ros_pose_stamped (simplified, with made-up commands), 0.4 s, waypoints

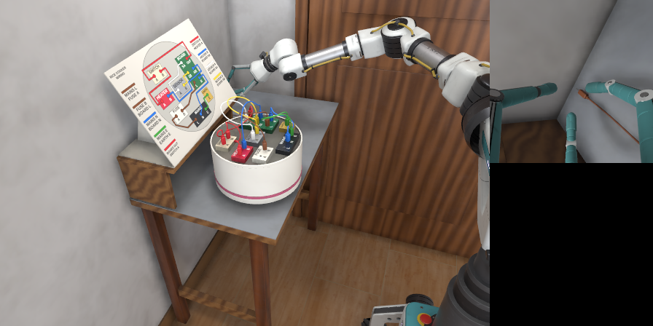R 884 -563 839, 79 -5 -62, -61 12 -78, 48, tips 0 -30 200, 26 15 200, -26 15 199. Base. Camera 339 714 1553, 29 -73 -61, -94 -32 -7
pose: {position: {x: 0.8844, y: -0.5628, z: 0.8393}, orientation: {x: -0.588, y: 0.681, z: -0.304, w: 0.314}}
gripper: {position: 0.0477}
thumb: {thumb_x: 0.0000, thumb_y: -0.0302, thumb_z: 0.1996}
index: {index_x: 0.0263, index_y: 0.0150, index_z: 0.1996}
middle: {middle_x: -0.0262, middle_y: 0.0152, middle_z: 0.1994}
base: {forward: 0.0000, left: 0.0000, turn_left: 0.000}

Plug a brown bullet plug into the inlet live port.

pose: {position: {x: 0.9098, y: -0.5588, z: 0.7909}, orientation: {x: -0.607, y: 0.652, z: -0.330, w: 0.311}}
gripper: {position: 0.0473}
thumb: {thumb_x: 0.0000, thumb_y: -0.0306, thumb_z: 0.1996}
index: {index_x: 0.0263, index_y: 0.0149, index_z: 0.1995}
middle: {middle_x: -0.0261, middle_y: 0.0151, middle_z: 0.1993}
